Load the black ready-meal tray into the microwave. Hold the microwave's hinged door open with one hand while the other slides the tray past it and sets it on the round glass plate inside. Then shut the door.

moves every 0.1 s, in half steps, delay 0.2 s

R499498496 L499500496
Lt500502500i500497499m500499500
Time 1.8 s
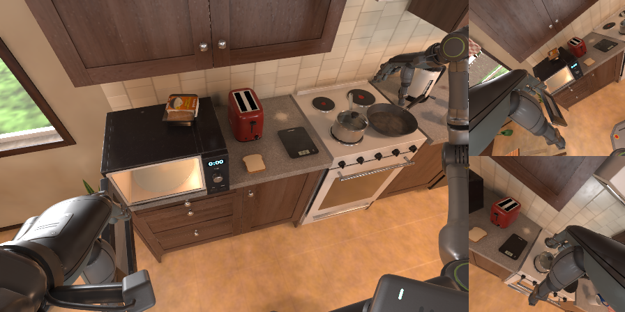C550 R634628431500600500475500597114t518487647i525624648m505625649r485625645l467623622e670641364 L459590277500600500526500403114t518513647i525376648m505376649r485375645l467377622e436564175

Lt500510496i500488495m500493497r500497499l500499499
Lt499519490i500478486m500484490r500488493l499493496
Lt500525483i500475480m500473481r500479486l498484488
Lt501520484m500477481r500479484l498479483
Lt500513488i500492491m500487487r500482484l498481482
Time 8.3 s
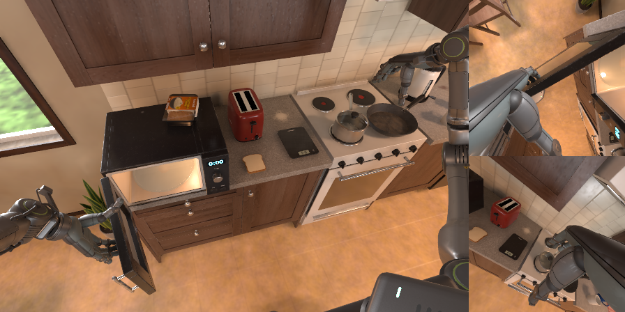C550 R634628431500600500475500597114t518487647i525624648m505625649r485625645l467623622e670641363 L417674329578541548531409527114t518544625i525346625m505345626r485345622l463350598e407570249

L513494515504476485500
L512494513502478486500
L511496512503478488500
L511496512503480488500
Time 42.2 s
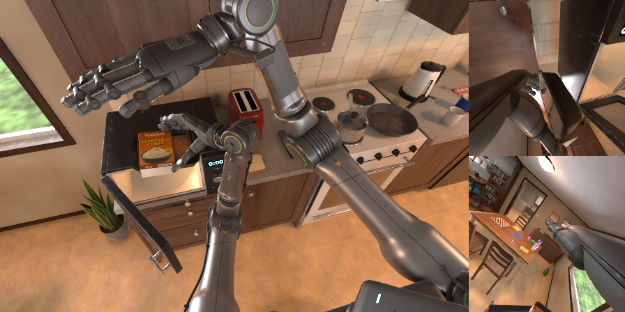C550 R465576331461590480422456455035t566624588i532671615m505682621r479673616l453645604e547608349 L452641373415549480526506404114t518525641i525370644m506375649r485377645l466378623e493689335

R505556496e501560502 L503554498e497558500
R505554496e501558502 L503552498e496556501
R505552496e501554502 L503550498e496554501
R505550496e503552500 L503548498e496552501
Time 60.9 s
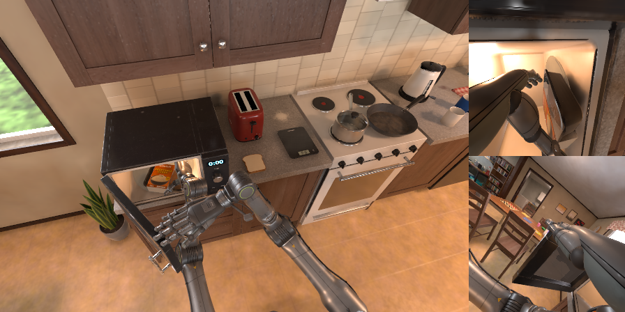C550 R464706332459588478423453456036t566624588i532672614m505684620r479673615l453644604e547742351 L426736414421558518485510402114t518535634i525355634m505354634r485354631l466358607e452774339

Rr499498502 L516482482532510494500
Ri499497504r499499500 L518484484531510496500
Ri500496504m500498502 L519486485529512495500
Ri500497504r500499501 L519488485529512495500
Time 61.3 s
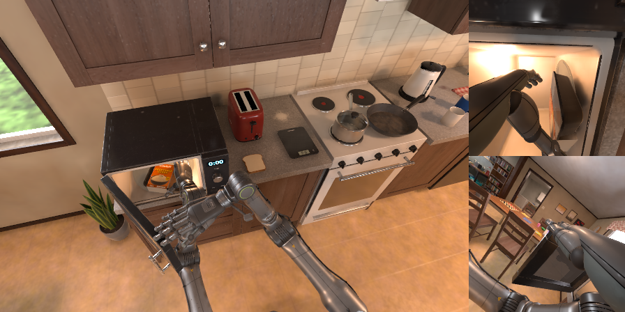C550 R464706332458588478424453456035t566624588i532671614m505683621r479673616l453644604e547742351 L428733413424556532481527406114t518535634i525355634m505354634r485354631l466358607e448779336

Rm500498502 L521488486528514493500
Ri500497504m500498503 L521488489528516493500
L520486494527516495500
L515486498522516496500
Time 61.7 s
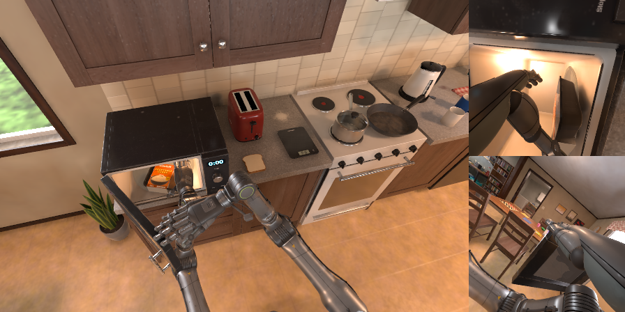C550 R464706332458588478424453456035t566624588i532671615m505683621r479672616l453644604e547742351 L431731411428552546476543413114t518535634i525355634m505354634r485354631l466358607e444785334

L511486500520516496500
L509488502517514499500
Rr501500500 L503490508514514499500
L498490517513512501500
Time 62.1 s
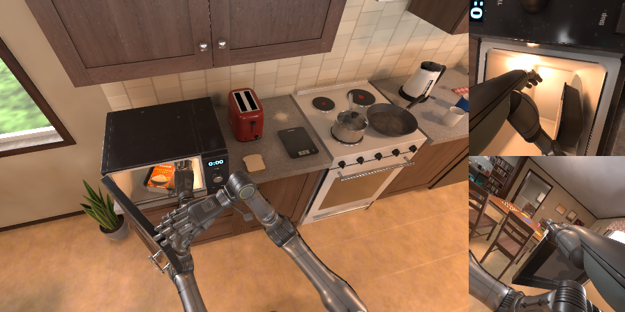C550 R464706332458588478424452456035t566624588i532671615m505683621r479672616l453644604e547742351 L434729411434548558470554421114t518535634i525355634m505354634r485354631l466358607e440790331

Rm500498502 L493492529509512502500
L487496537507510504500
L486498544504510504500
L485500546504510504500
